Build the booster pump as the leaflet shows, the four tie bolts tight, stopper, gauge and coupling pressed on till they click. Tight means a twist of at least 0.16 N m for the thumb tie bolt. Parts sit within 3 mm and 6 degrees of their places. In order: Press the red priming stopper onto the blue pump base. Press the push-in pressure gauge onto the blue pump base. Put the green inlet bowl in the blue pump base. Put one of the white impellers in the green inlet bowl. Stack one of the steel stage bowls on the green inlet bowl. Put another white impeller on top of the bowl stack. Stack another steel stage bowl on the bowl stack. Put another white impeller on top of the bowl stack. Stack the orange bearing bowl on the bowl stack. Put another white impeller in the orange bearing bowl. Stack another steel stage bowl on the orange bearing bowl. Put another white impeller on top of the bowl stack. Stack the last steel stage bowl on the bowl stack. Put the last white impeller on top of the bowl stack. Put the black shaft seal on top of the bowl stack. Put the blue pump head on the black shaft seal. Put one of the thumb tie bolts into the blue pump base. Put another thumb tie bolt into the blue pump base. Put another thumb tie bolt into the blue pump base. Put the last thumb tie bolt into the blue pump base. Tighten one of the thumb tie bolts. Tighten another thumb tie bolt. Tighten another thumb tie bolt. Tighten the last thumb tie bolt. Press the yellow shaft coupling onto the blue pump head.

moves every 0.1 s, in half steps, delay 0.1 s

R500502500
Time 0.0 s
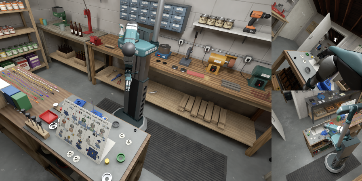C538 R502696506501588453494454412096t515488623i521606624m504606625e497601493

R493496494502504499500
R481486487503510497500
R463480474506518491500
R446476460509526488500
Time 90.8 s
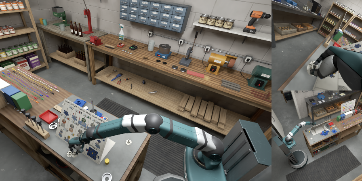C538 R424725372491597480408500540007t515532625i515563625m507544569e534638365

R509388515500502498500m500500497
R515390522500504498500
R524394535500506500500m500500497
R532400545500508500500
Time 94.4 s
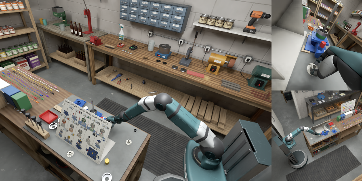C538 R467744435477596482439500579008t516532624i515563626m507545563e549628394

R504502501489524520500m500499502
R506502501489522520500m500499502
R506502501489522520500i500496499m500500502
R504504501489520520500
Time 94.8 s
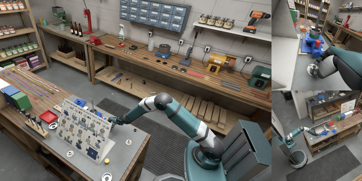C538 R468744435461590480453499588007t515532624i516563626m507544566e549628395

R504504499491518518500
R504502499494514517500t501504499m500500501
R502502500495510511500
hold
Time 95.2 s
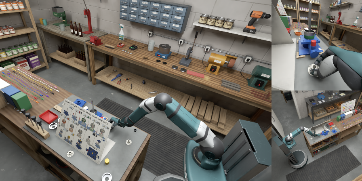C538 R468744435447582480464500593008t516532624i515564626m507544567e549628395

R500500500500502502500
hold
hold
R500476500t500506498i501494498
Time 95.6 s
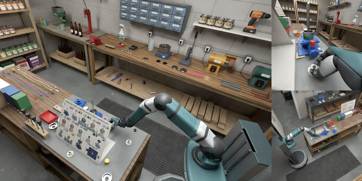C538 R468744435445581480465500594008t516532624i515564626m507544567e549629395

R500450500t500508498i501492498m500500499
R495422503m500500498
R490404506500498498500i501492498m500500497
R483394512
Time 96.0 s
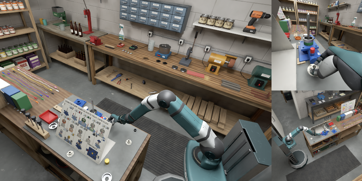C538 R467732436445581480465500594007t515532624i515563625m507544566e552622393

R475394517501498496500t501508498m500501498
R465398524501498496500
R458400529501496496500
R453404532503496495500
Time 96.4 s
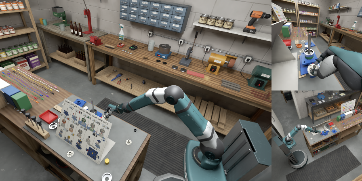C538 R461710440448583480464500593007t516532624i515563625m507545563e558611390

R450404535503496495500
R442414541503496495500
R435428546503496495500
R425450552504494493500
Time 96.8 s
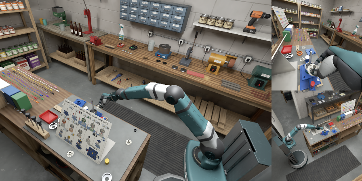C538 R450691448452585480461500592007t516532624i515563625m507545563e558611390

R425472554504494493500
R440492543503496495500
R460504529502498499500
R480504516502498500500
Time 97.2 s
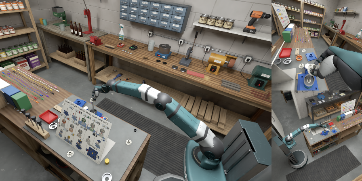C538 R436686457458588479457501590007t516532624i515563625m507545563e549629396

R492500506
hold
hold
hold
R500504498
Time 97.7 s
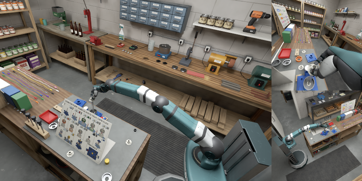C538 R435686458458588480457500590007t516532624i515563625m507545563e547635397

R501508496
R501510496
R500512500
R500512500
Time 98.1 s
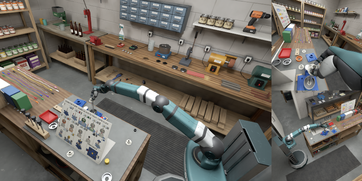C538 R435688458457588480456500590007t516532624i515563625m507545563e547635397

R500512500
R500510500
R500512500
R500512500
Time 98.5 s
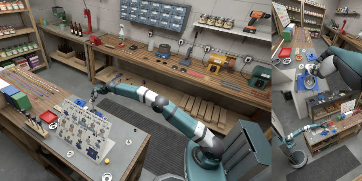C538 R435690458457588480457500590007t516532624i515563625m507545563e547635397

R500510500
hold
hold
hold
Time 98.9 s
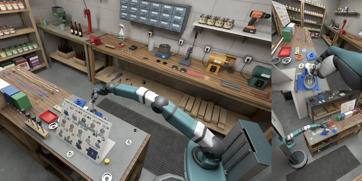C538 R435692458457588480457500590007t516532624i515563625m507545563e547636397

R500522500
R500546500
R500570500
R500582500
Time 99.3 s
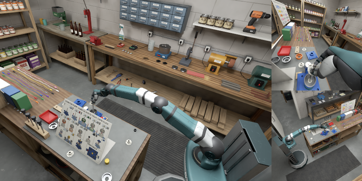C538 R435697458457588480456500590007t516532624i515563625m507545563e546638398

R500586500
R500582500
R500562500
R500540500
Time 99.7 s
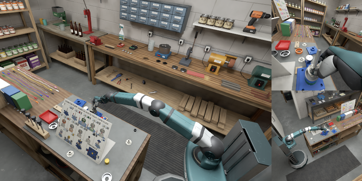C538 R435714458458588480456500590007t516532624i515563625m507545563e544646399

R500524500
R500516500
R500508500
hold
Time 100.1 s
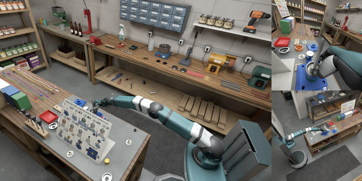C538 R435721458457588480456500590007t516532624i515563625m507545563e544650399

hold
Rt500505499i501493498
Rt500502500i500498500
Rt500499500i500501500
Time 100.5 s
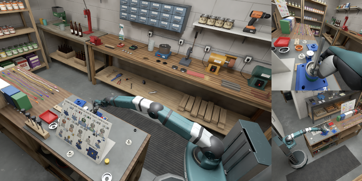C538 R435721458457588480457500590008t515532624i515563625m507545563e544650399

Rt500497500i500503500
Rt500497500i500503500
hold
Rt500498500m500499503
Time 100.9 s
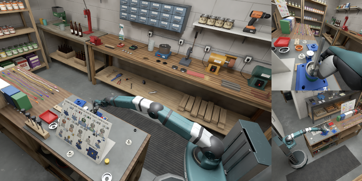C538 R435721458457588480456500590012t515529625i515567626m507545563e544650399

Rm500499505
hold
Rt500498500
R502498500
R502486500
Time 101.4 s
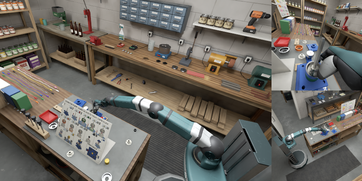C538 R435721458457588480456500590013t515528624i515567626m507544568e544650399

R500472500
R500466500i500499500m499500502
R500472500m499499503
R500482500m500499504
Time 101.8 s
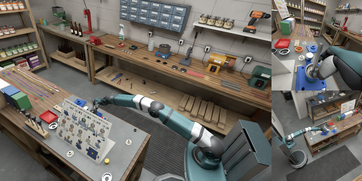C538 R435716458457588480457499590014t515527624i515567626m507544569e544647399

hold
Rm500500502
Rm500501502
R500496500t500495500i500505500
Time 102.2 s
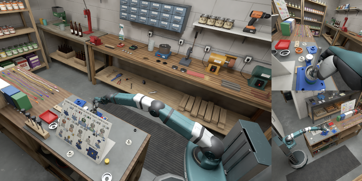C538 R435714458457588480457500590014t515527624i515567626m507543573e544645399

R500474500t500483500i500517500
R500448500t500478500i500522500
R500418500
R502398499
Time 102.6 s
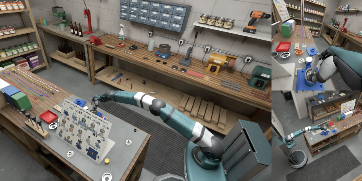C538 R435707458457588480457500590041t515509625i515585626m507544574e545643398

R504388493
R506388485
R513396466500496498500
R522406446500494498500
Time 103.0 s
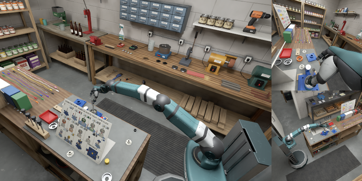C538 R436684456457588480456500590048t515504624i515590626m507544574e548632396

R531426425500494500500
R537448410498492500500
R540470399499490498500
R541488395500488498500
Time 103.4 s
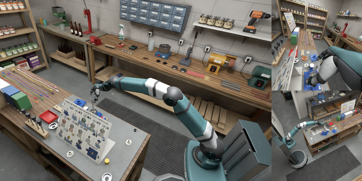C538 R443669439458588477451499587049t515503625i515590626m507544574e556612387

R541500393500488498500
R540506390499488498500
R540512390498486500500
R540518390500486500500
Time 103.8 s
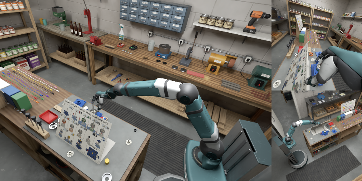C538 R452669417461588474444499583049t515503625i515590626m507544574e567597376

R539526392500486498500
R539532394499484498500
R536538396499484498500
R538544398498484500500
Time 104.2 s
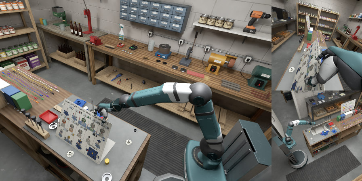C538 R461675395464588470435499576049t515503625i515590626m507544574e575590368

R537550400498484500500
R535554401498484500500
R534556403500484500500
R534558403500482500500
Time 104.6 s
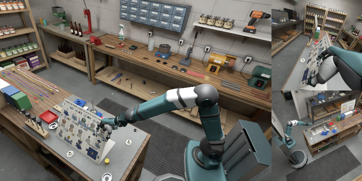C538 R469686375467588466427499569049t515503625i515590626m507544574e578588362

R533564407500482498500
R531572415499484498500
R527582424498486500500
R523592433498488500500
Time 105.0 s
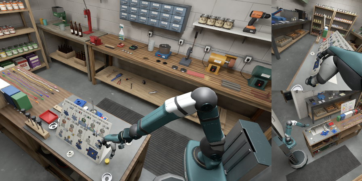C538 R477700357472588463419500559049t515503625i515590626m507544574e576589358

R519602447500490500500
R514606460500492500500
R508608475
R505604489
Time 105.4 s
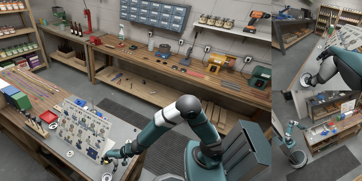C538 R481722347475588461415500553049t515503625i515590626m507544574e562597355

R503584495500500500500
R500560498
R500530500
R502510500
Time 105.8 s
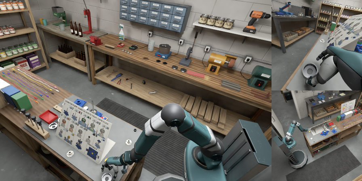C538 R481738346475588460415500553049t515503625i515590626m507544574e550609354

hold
R500500500500500500500
R498502500
R497512495
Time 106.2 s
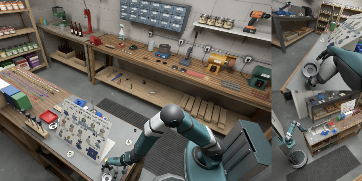C538 R481738346475588460415500553049t515503625i515590626m507544574e549610354

R494524490500498500500
R493530488
R494528490500498500500
R498516493
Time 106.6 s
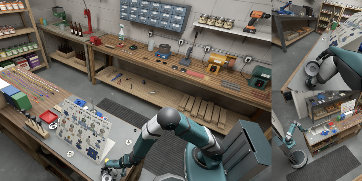C538 R480743344476588460415500552049t515503625i515590626m507544574e546614353

R499504498
hold
hold
Rt500511500i500490500
hold
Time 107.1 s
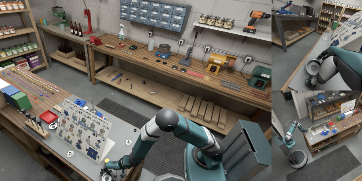C538 R480745343476588460414500552048t515504625i515589626m507544574e545616353

Rt500510500i500491500
Rt500501500i500500499
Rt500504500i500497500m500500498
Rt501508499i501493499m500500497
R500486500m500500497
R500464500t501511499i501489499m500500497
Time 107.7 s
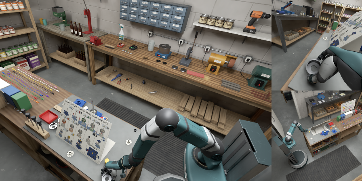C538 R480745343476588460414500552036t515513625i515582626m507544572e545616353

R500434500i501488499m500500497
R502410500m500500497
R500394502t501511499m500500497
R499388504
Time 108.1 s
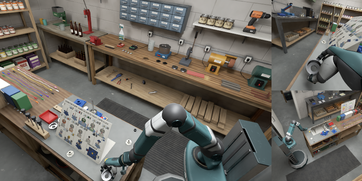C538 R479732343476588460414500552035t515513624i515581625m507544568e552606353

R496388509500502500500m500500497
R493390521500504500500
R487396536500506500500m500500497
R482402549500510500500
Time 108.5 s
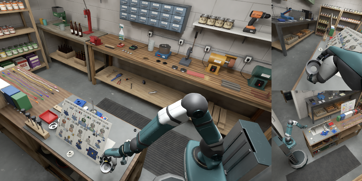C538 R479709346475588460415500553035t515513624i515581625m507544565e569592354

R476414564500512500500
R471424575500514500500
R468436587500516500500
R466446595500518500500
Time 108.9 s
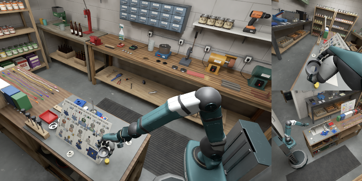C538 R474690358471588463420500560035t515513624i515581625m507544563e579587357

R465454599500518500500
R465458600500516500500
R465462600500516500500
R464466602500516500500
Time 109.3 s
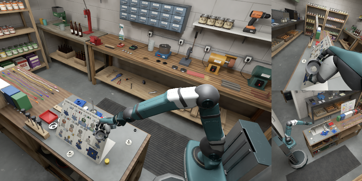C538 R466680378467588466428500570035t515513624i515581625m507544563e578588362

R463472606502516500500
R463478608501516502500
R463484608501516502500
R463490608500514500500
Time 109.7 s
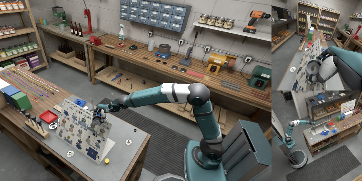C538 R457674399464588470437500578035t515513624i515581625m507544563e573592369

R463496606500514500500
R463502606501512502500
R463508608501512502500
R463514608501512502500
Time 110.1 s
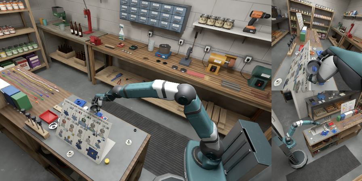C538 R449673421461588474445500584035t515513624i515581625m507544563e564600378

R461516606500512502500
R461516606500512500500
R464520602502510500500
R466530595501508502500
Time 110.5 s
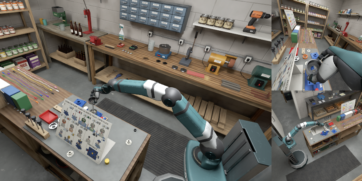C538 R440676444459588477453501588035t515513624i515581625m507544563e554616389

R476538570501506502500
R487544536501504502500
R495534511
R500516502
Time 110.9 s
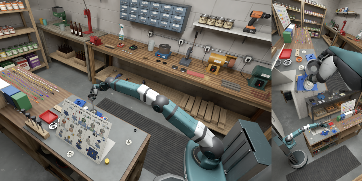C538 R435684458458589479456500590035t515513624i515581625m507544563e547635397

hold
hold
hold
R500516498
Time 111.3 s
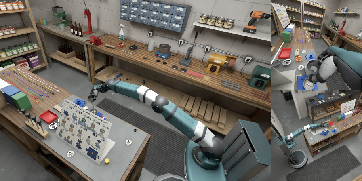C538 R435686459457588480457500590035t515513624i515581625m507544563e547636397

R500534498
R500556498
R500568498
R500580500
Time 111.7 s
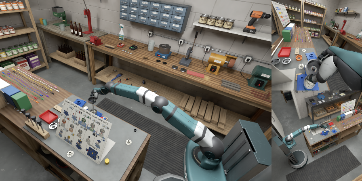C538 R435693458458588480457500590035t515513624i515581625m507544563e547637397

R500588500
R500584500
R500572500
R502552500
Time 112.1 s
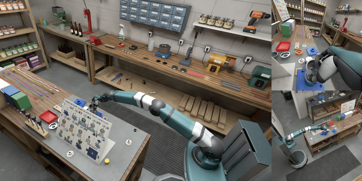C538 R435711458458588480456500590035t515513624i515581625m507544563e545644398

R502532500
R501516502
R500512500
R500508500
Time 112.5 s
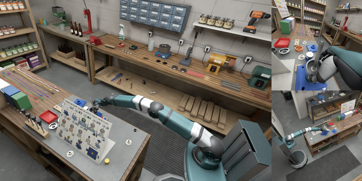C538 R435719458457588480457500590035t515513624i515581625m507544563e544649399

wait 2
Rt500506500i500495500m500501500
Rt499500500i500499500m500500499
Rt500498500i500502500m500499500
Rt500496500i500504500m500499500
Rt500494500i500506500m500500503
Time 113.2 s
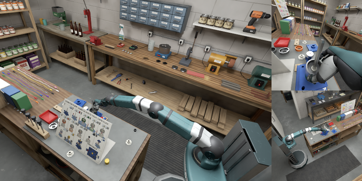C538 R435720458457588480457500590037t515511625i515583625m507544563e544650399

Rm500500506
Rt500497500i500502500m500501507
Rm500500506
R500492500m499500505
